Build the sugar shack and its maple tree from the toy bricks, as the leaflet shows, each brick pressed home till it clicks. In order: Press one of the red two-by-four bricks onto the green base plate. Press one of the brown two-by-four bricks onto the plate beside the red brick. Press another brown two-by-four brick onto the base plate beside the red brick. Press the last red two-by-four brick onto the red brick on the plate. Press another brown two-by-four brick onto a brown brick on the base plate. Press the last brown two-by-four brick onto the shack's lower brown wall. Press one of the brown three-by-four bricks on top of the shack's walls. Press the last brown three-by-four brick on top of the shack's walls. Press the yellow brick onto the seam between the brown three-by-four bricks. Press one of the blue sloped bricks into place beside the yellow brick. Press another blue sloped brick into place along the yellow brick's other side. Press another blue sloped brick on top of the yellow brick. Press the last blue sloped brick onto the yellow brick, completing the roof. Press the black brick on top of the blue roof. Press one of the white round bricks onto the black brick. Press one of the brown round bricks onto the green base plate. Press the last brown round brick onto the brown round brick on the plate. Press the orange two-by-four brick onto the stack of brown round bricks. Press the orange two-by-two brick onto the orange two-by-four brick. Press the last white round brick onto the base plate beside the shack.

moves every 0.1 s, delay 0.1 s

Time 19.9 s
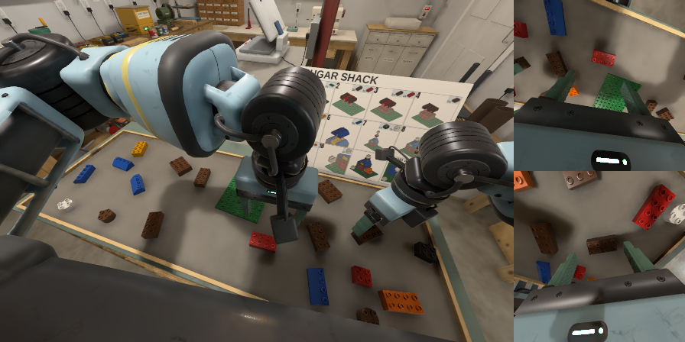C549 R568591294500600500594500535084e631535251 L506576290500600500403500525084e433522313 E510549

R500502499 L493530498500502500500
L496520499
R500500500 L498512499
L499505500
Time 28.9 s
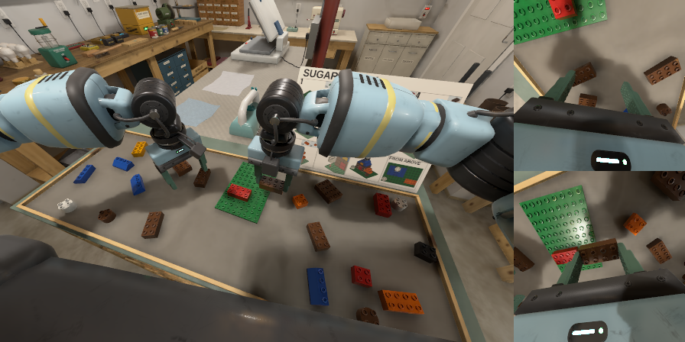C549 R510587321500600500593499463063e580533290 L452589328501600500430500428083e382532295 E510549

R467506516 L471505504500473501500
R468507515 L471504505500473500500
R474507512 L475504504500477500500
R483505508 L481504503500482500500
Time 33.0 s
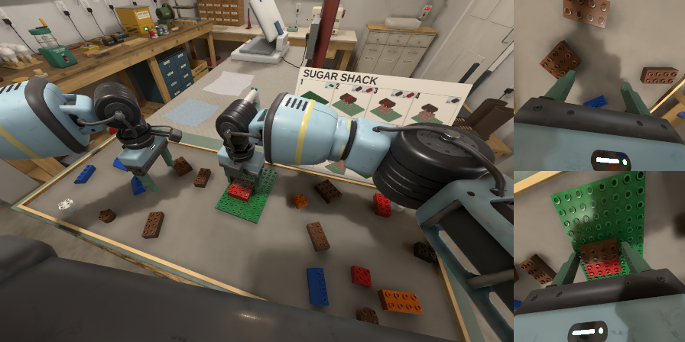C549 R493600331501600501592500462077e558540292 L432592331501600500486500401083e371535284 E510549

R501477500500500500507 L520496506
R509476499500496500500 L533494510e523491524
R522487497500490500500 L542496513
R536494495500483500500 L542500514
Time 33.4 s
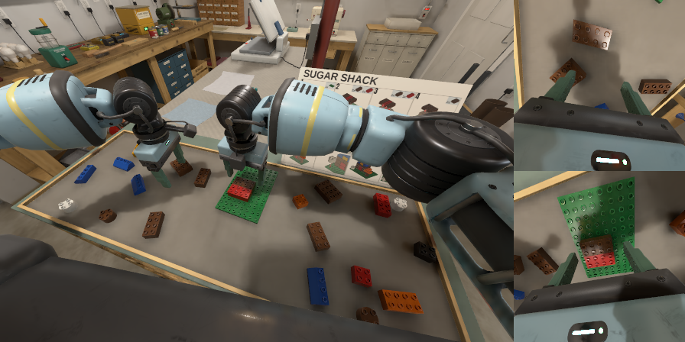C549 R496593331501600502594500466084e561537292 L443591334501600500486500401083e377534290 E510549

R546495492499478500500 L535504511
R551494491499475500500 L524504507501500500500
R552495491500474500500e551494487 L514503504
R552496491500475500500 L506503502
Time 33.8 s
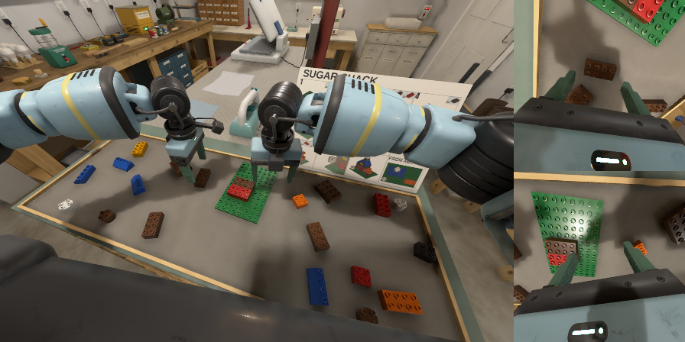C549 R516590327500600501600500500084e580535290 L456592338500600500486500401083e389533300 E510549

R552497491499475499500
R553498491499475499500 L500501500
R553499492500475500500
R552501492500474500500
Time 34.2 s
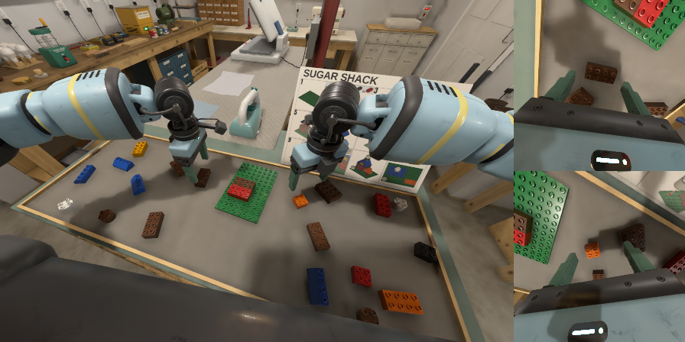C549 R539589322499600501593500538084e601534281 L457593339500600500486500401083e390533301 E510549

R552502491499474499500
R552502491499475499500
R552502491500475499500
R553504492500474499500e529500468
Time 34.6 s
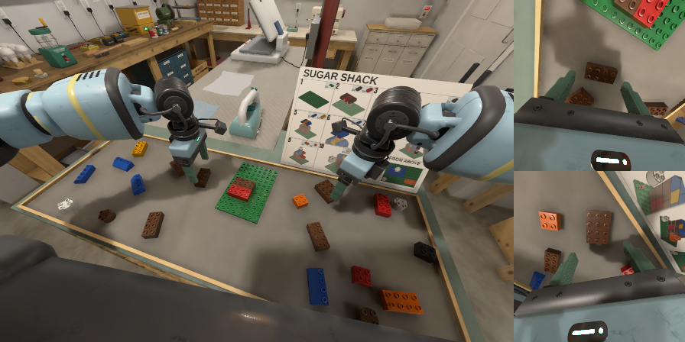C549 R562589318499600500571500570084e618536268 L457593339500600500486500401083e390534301 E510549

R552505492499474499500e526500468
R546505493499478500500e522502470
R536505494500483500500
R524503496500488499500
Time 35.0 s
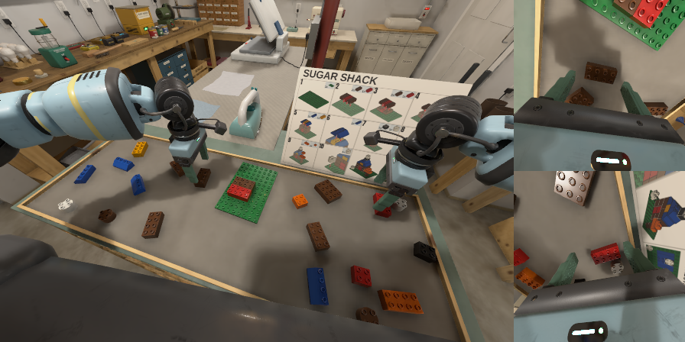C549 R584592314499600500542500591084e629536255 L457593339500600500486500401083e390534301 E510549

R514502498500493499500
R507501499500496500500
R503501500
R500501500
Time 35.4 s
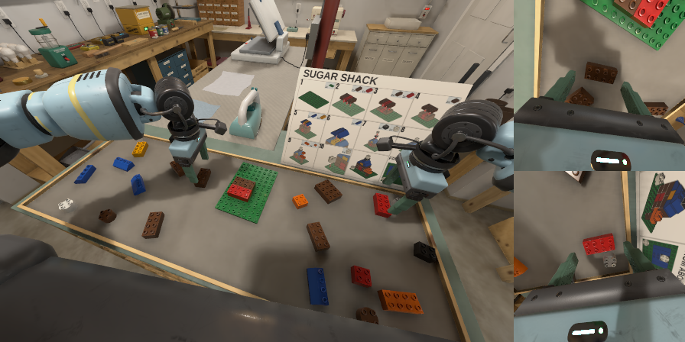C549 R590592313499600500532500595084e632537250 L457593339500600500486500401083e390534301 E510549

hold
hold
hold
R500511499 L500509499
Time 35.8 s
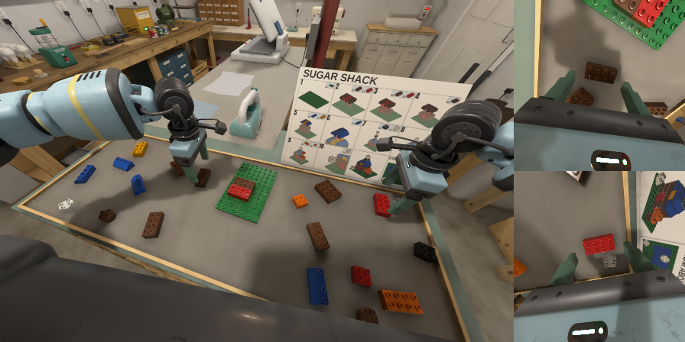C549 R589593313500600500532500595084e632537250 L457593339500600500486500401083e390534301 E510549

R501521498500501500500 L500519498
R501521498 L499521498
R500516500 L500516499
R500511500 L500510500
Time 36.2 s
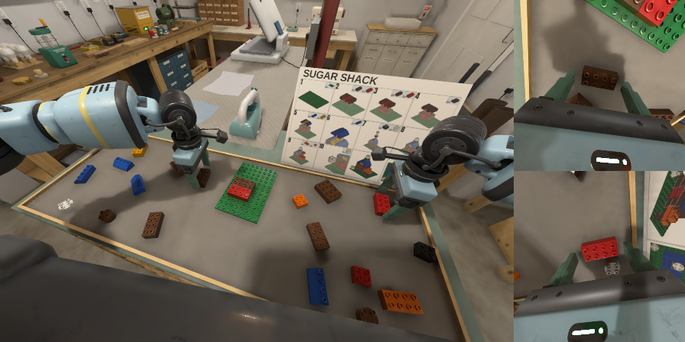C549 R590600312500600500533500594084e633540249 L457600338500600500486500401083e390536301 E510549

R500506500500500500460 L500506500500500500460
R500502500500500500460 L500503500500500500460
R500501500500500500460 L500501500500500500460
R500500500500500500460 L500500500500500500460
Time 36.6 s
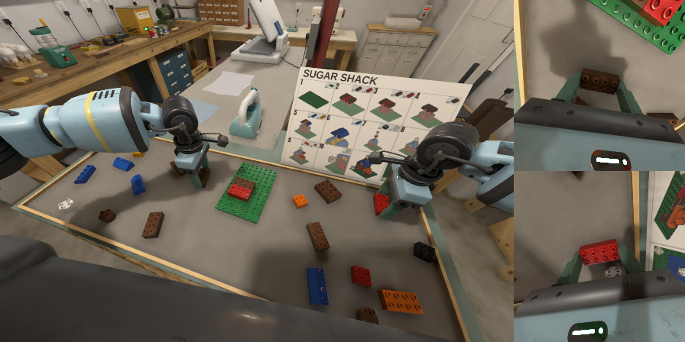C549 R590603312500600500533500594063e632541249 L457602338500600500486500401063e390538301 E510549

R500499500500500500490 L500498500500500500490
R500492500500500500490 L500491500500500500490
R499484500500499500490 L501484499500498500490
R492484501500493500500 L506485495500492500500
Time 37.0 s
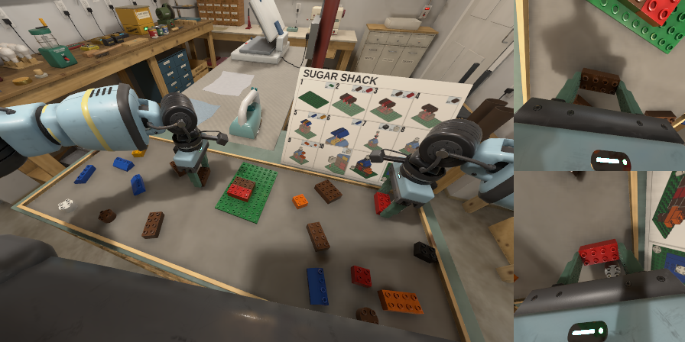C549 R590600312500600500533500594063e632541249 L457600338500600500486500401062e390537301 E510549

R483489503500486500500 L511490490500484500500
R475490506500480499500e489493518 L516490486500477500500e508492505
R469489507500476499500e486492521 L520489483500472500500e510490506
R467489507500474500500e484494522 L522490481500470500500e512492507
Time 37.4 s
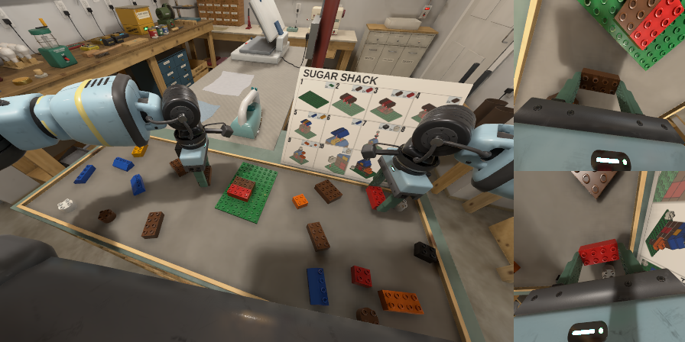C549 R581594314500600500510500600063e630538254 L463594333500600500514500401062e392534302 E510549

R467490507500474501500 L522493481500470500500
R468492507500474500500 L522496481500470500500
R468493507500473500500 L522497482500469500500
R467494507500473500500 L521499482500469500500
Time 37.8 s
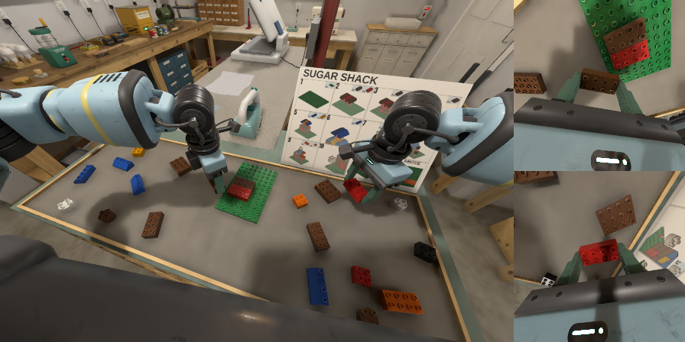C549 R567590318500600500469500595063e622536264 L473591324500600500557501418062e397532305 E510549

R467495507500474500500 L521500482500470499500
R467496507500474500500 L519500483500473499500e516496506
R467498507500474500500 L516501486499478500500e513494505
R468499507501474501500 L512502490500484500500e511498504
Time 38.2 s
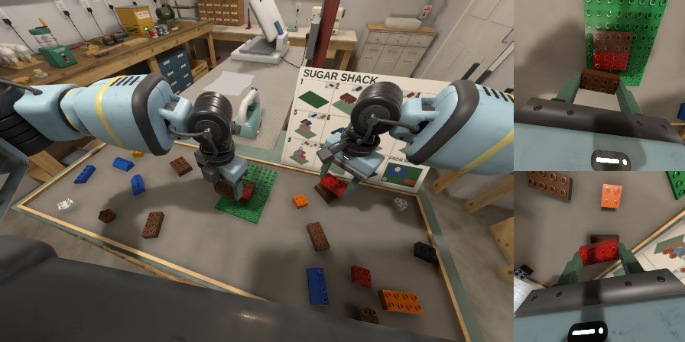C549 R552588321500600500434501575063e613535273 L481591317500600500586500449062e404531308 E510549

R468500507501474501500 L508503493500489500500
R472500506500478500500 L504503497500494500500
R478501504500483500500 L501503499
R486501503500488500500 L500503500
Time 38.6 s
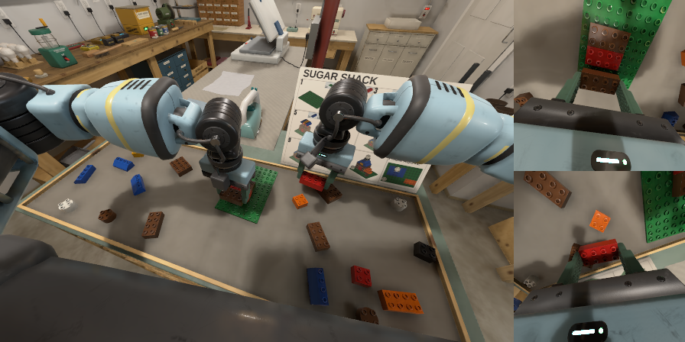C549 R539588324500600500411500547063e603535280 L484593314500600500592500462062e408531309 E510549

R492501502500493500500
hold
R499500500 L500500500
R499500500500500500500
hold
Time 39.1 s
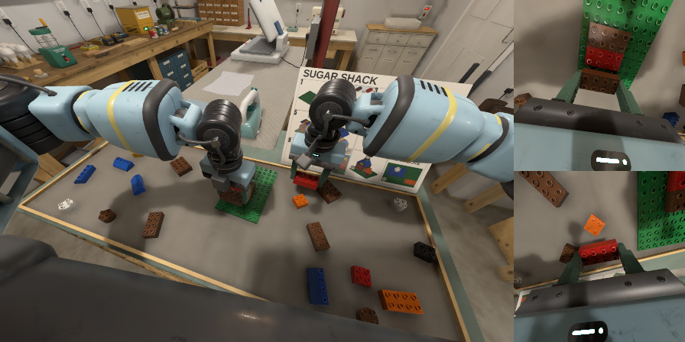C549 R536589325500600500408500538063e599536282 L484593314500600500592500462062e408531310 E510549

hold
hold
hold
L500508500500499500500
L500515500
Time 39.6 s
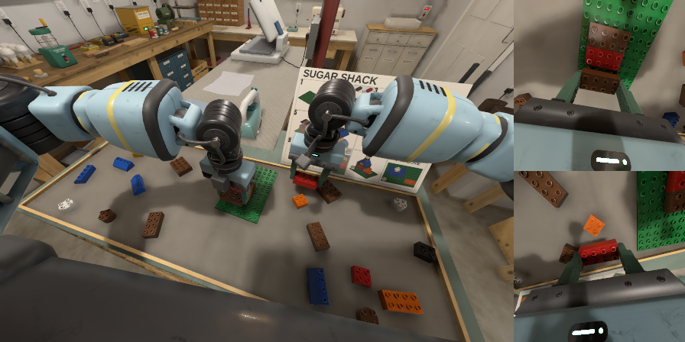C549 R536589325500600500408500538063e599536283 L484593315500600500592500462062e408531310 E510549

L501514501
L502510502
L502507501
L501504500
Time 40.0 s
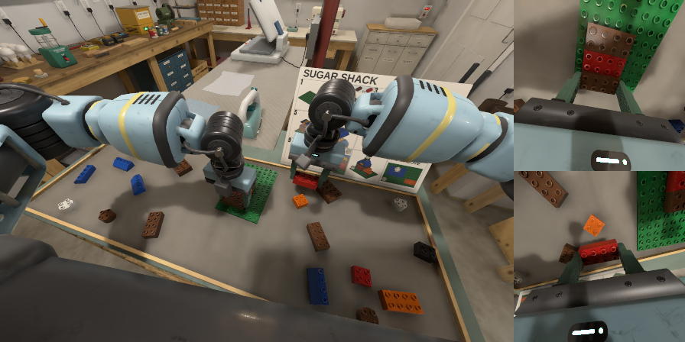C549 R536589325500600500408500538063e599536282 L485599315500600500593500463062e409534310 E510549

L499502501
L497502502
L498508501
R500500500 L500513500
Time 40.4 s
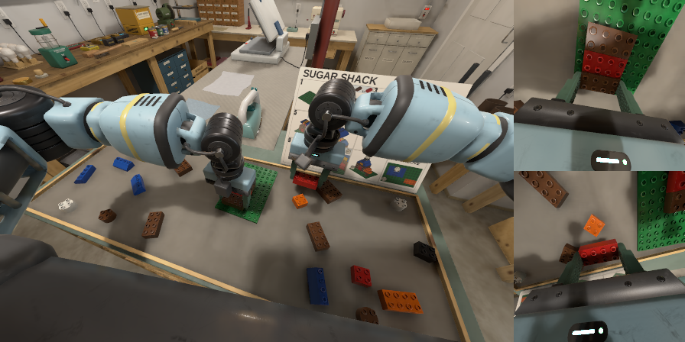C549 R536589325500600500408500538063e599536283 L485600315500600500593500462062e408535310 E510549

L501516500
L501515500
L500515500
L500512500
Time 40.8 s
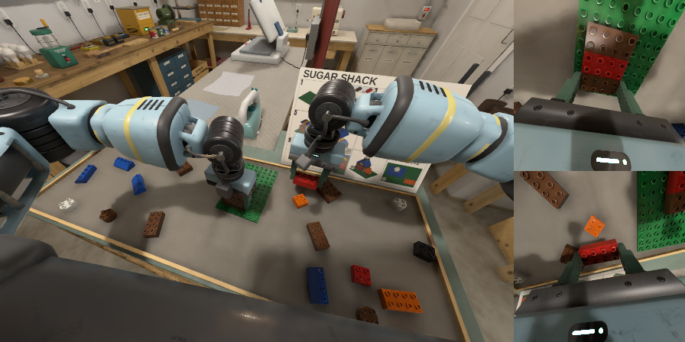C549 R536589325500600500408500538063e599536283 L485601316500600501593501463063e409536311 E510549

L500507500
L500501499
L500500499
hold
